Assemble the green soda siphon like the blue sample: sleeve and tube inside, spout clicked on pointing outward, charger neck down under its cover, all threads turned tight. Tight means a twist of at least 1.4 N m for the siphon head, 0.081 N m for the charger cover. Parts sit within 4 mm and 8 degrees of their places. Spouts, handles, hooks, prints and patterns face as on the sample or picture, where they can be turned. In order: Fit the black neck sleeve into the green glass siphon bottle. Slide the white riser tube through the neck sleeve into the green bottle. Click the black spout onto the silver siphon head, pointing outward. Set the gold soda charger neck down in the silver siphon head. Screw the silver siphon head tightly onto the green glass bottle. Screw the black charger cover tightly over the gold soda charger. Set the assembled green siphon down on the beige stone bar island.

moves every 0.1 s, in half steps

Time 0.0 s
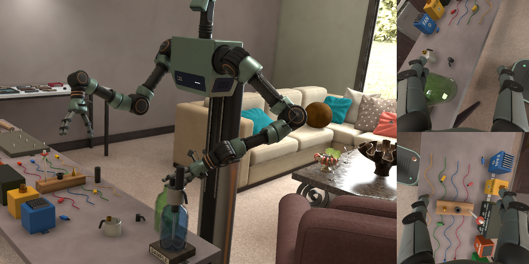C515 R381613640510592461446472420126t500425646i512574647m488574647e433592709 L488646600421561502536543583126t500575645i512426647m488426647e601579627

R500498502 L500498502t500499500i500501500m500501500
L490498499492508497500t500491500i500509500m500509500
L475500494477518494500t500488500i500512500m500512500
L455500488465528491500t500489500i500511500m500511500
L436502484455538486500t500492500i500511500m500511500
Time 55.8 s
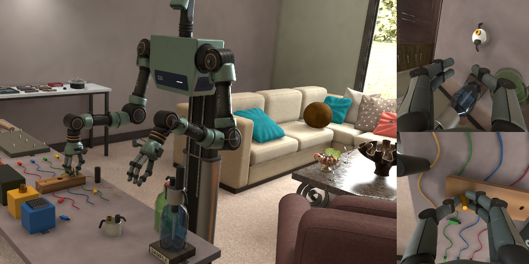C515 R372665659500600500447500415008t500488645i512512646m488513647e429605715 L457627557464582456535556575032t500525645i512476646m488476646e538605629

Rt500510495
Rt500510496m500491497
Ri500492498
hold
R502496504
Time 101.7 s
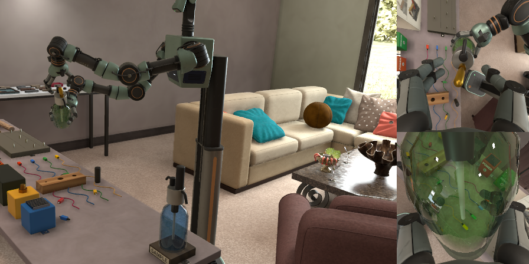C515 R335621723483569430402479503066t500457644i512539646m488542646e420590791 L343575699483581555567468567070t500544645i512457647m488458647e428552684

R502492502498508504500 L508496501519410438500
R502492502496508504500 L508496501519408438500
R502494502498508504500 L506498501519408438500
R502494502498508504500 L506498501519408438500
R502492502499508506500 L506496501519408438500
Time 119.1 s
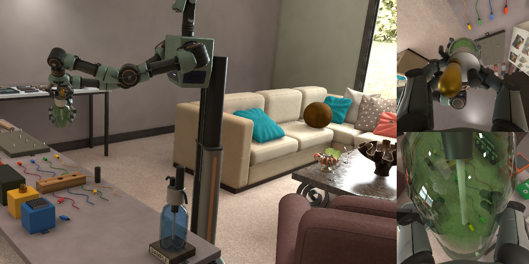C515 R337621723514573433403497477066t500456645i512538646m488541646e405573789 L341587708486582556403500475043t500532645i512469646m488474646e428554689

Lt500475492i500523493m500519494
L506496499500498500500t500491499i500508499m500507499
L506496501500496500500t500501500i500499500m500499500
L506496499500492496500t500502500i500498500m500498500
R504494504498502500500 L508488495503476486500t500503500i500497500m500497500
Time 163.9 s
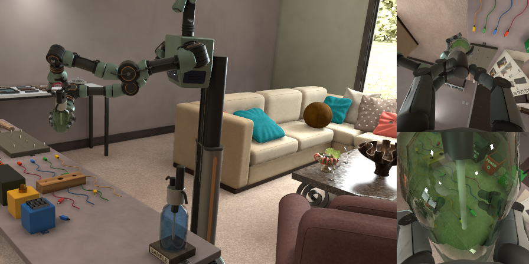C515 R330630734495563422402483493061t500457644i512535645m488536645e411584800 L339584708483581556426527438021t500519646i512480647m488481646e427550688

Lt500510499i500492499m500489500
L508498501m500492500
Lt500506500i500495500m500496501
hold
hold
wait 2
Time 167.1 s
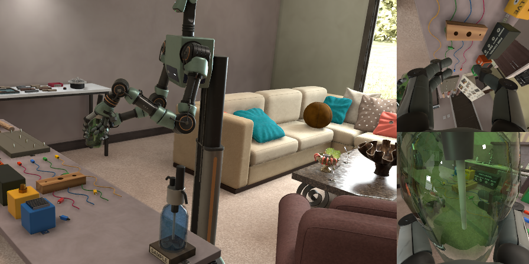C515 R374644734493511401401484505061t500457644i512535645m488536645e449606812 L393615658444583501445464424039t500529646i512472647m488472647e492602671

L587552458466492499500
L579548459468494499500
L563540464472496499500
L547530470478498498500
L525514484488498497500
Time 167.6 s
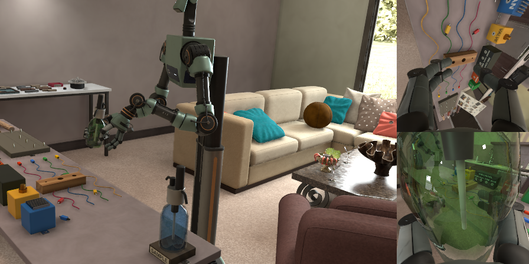C515 R374644734493511401401484505061t500457644i512535645m488536645e449606812 L409626647446581478448447433039t500529646i512472647m488472647e516601669

L510504495
hold
hold
hold
hold
L500498502
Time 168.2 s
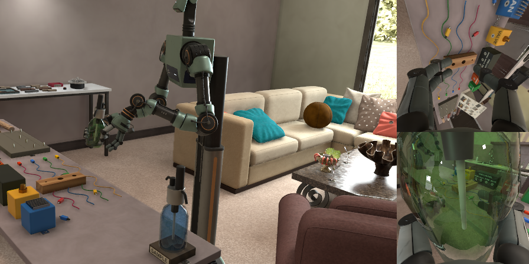C515 R374644734493511401401484505061t500457644i512535645m488536645e449606812 L409626647446581477448447433039t500529646i512472647m488472647e517601669

hold
L500498502
hold
hold
hold
B501501502
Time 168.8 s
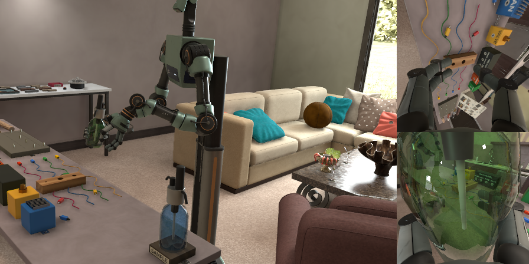C515 R374644734493511401401484505061t500457644i512535645m488536645e449606812 L409626647446581477448447433039t500529646i512472647m488472647e516602670

B503503508
B505506517
B508509526
B511512534
B514516543
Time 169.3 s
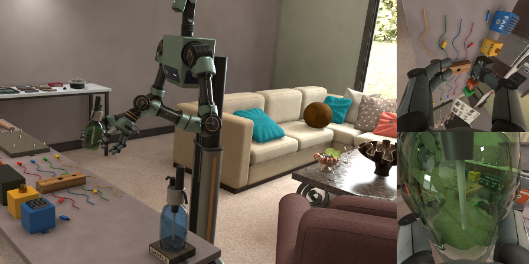C515 R375644718502511401401484496061t500457644i512535645m488536645e444606804 L417626634449581472454447429039t500529646i512472647m488472647e521602667

B517519551
B519521557
B520523564
B521525568
B522527573
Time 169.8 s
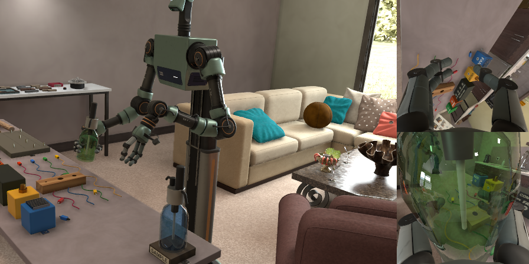C515 R382644674525511404405484474061t500457644i512535645m488536645e430606775 L443626602456581461471447420039t500529646i512472647m488472647e536602659

B524529578
B525530580
B525531582
B525531582
B526532584
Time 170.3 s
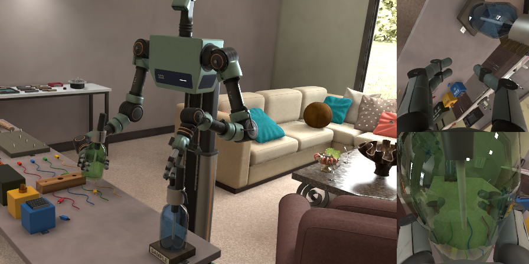C515 R408644622552511416417484446061t500457644i512535645m488536645e423606733 L487626572470581450497447415039t500529646i512472647m488472647e559602653

B525530581
B524529580
B523529577
B522527573
B521524566
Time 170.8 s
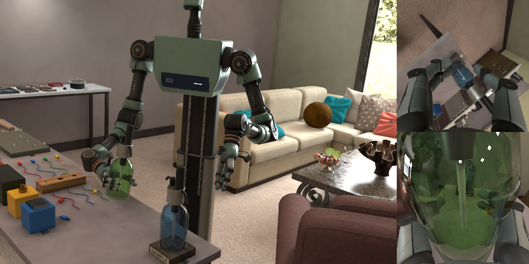C515 R446644582574512434436484425061t500457644i512535645m488536645e429606693 L536626556485581444521447418039t500529646i512472647m488472647e581602655

B520523563
B517520555
B515517548
B513514540
B511512532
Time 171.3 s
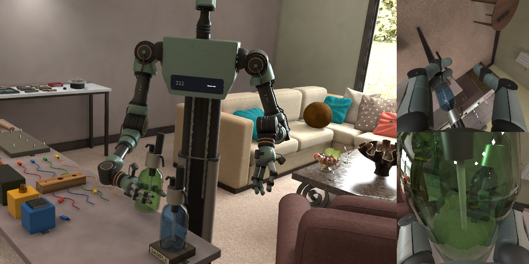C515 R475644563585512449451484415061t500457644i512535645m488536645e439606667 L568626554496581442536447423039t500529646i512472647m488472647e596602660

B508509524
B505505515
B502502507
hold
hold
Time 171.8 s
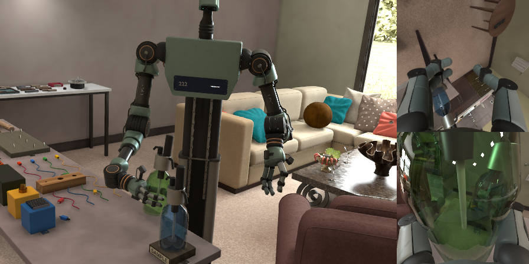C515 R481644560587511452454484413061t500457644i512535645m488536645e442606660 L575626555498581442539447425039t500529646i512472647m488472647e599602662

hold
hold
hold
R509510509504502502500
R516526521508504499500
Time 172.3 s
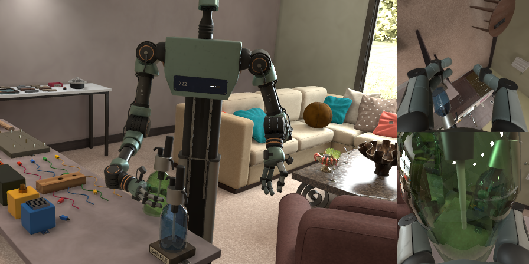C515 R482645560587512452454484413061t500458644i512535645m488536645e442606661 L575626554498581442539447425039t500529646i512472647m488472647e599602661

R521542530512510495500
R523548532513514491500
R521548528513514489500
R514536519511514489500
R507522509507510493500
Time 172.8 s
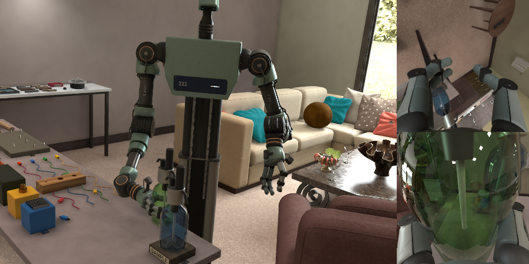C515 R487658566581509443442499418061t500458644i512535645m488536645e447607665 L575626555498581442539447425039t500529646i512472647m488472647e599602661

R502512504
hold
hold
hold
R498496504
hold
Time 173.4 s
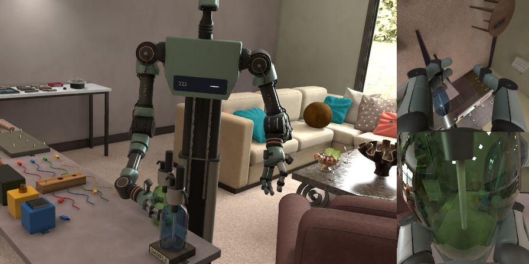C515 R487659566581509442442500419061t500458644i512535645m488536645e448607664 L575626554498581442539447425039t500529646i512472647m488472647e599602661

hold
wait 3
R498496500
hold
hold
hold
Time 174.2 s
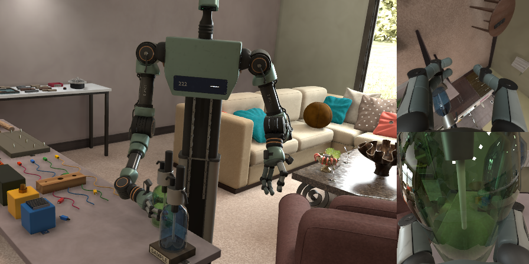C515 R487659566581509442442499419061t500458644i512535645m488536645e448607664 L575626554498581442539447425039t500529646i512472647m488472647e599602661

R500504504502500502500
R500514504
R500518504
R500518502
R500516502
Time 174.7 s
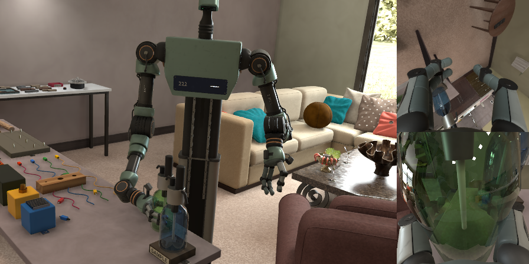C515 R487664566581510442442500419061t500458644i512535645m488536645e447607661 L575626554498581442539447425039t500529646i512472647m488472647e599602661

R500512502
R500506502
R498506504502500502500
hold
hold
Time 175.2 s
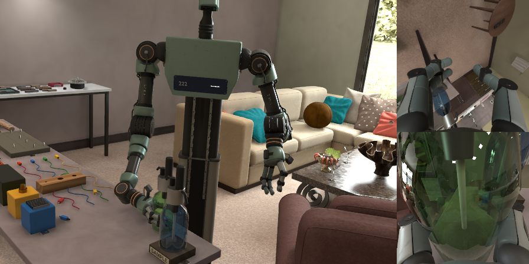C515 R487665566581510442442500419061t500458644i512535645m488536645e447606658 L575626555498581442539447425039t500529646i512472647m488472647e599602661

hold
R498508504500500498500t500523497i500483498m500483498
Rt500508500i500494500m500494500
R498508504502500500500t500499500i500501500m500501500
Rt500499500i500502500m500502500
R499506506t500499500i500502500m500503500
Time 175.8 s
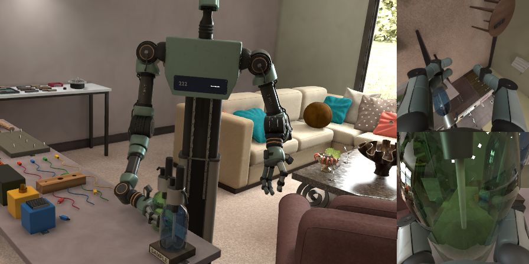C515 R487665566581510442442500419068t500453644i512538646m488538646e447606658 L575626555498581442539447425039t500529646i512472647m488472647e599602661

Rt500499500i500503500m500504500
Rt500490501i500515501m500515501
Rt500482501i500526500m500522501
Rt500475500i500531498m500524500
Rt500486500i500520499
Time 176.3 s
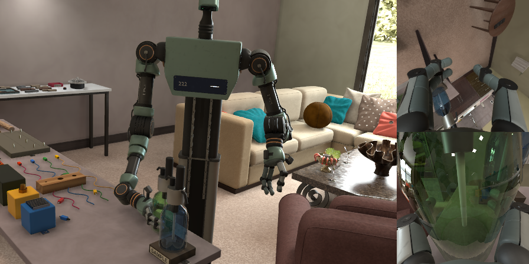C515 R487666566581510442442500419110t500435645i512563646m488560647e447606658 L575626554498581442539447425039t500529646i512472647m488472647e599602661

Rt500496500i500506500
Rm500503500
Ri500497501
hold
hold
hold
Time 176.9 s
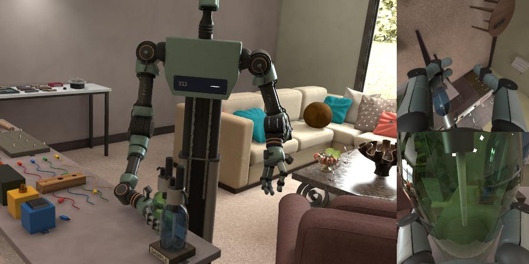C515 R487666566581510442442500419121t500431645i512569646m488568647e447606658 L575626555498581442539447425039t500529646i512472647m488472647e599602661

R487496511t500496500i500504500m500504500
R474494520t500494500i500505500m500506500
R459494532
R451492537
R449492539
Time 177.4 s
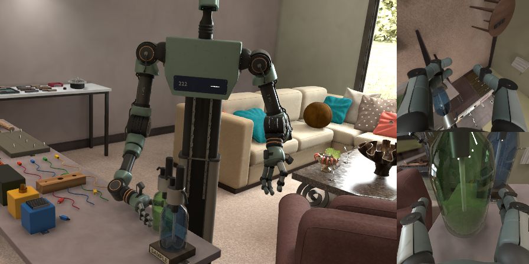C515 R478665573581510442442500419126t500425645i512574646m488575646e443607665 L575626555498581442539447425039t500529646i512472647m488472647e599602661

R449488537
R447482537
R445476539
R447466539
R451460537
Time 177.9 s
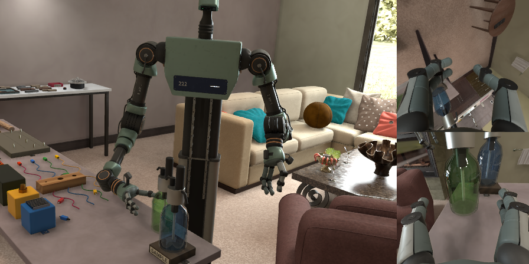C515 R464659582581510442442500419126t500424645i512574646m488575646e434607677 L575626555498581442539447425039t500529646i512472647m488472647e599602661

R459462532
R470470525
R483480514
hold
R500498500
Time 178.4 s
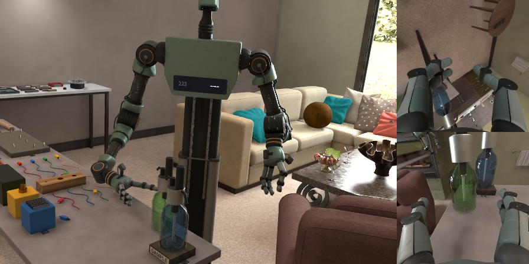C515 R459654587581510442442500419126t500424645i512574646m488575646e428605685 L575626555498581442539447425039t500529646i512472647m488472647e599602661

hold
hold
hold
hold
hold
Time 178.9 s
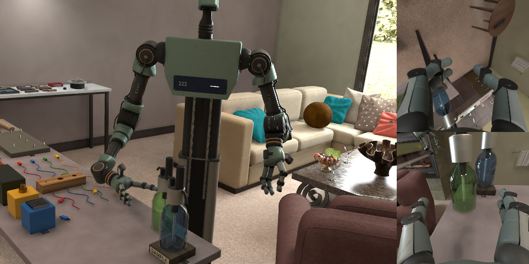C515 R459654587581510442442500419126t500424645i512574646m488575646e428605685 L575626555498581442539447425039t500529646i512472647m488472647e599602661

hold
R500498502
hold
hold
hold
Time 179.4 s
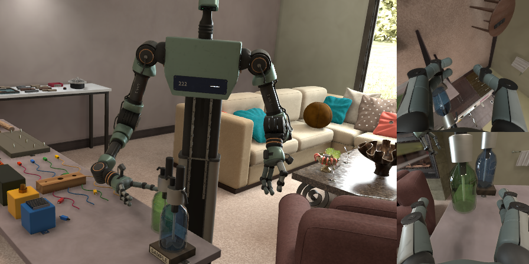C515 R459654586581510442442500419126t500424645i512574646m488575646e428605685 L575626555498581442539447425039t500529646i512472647m488472647e599602661

done
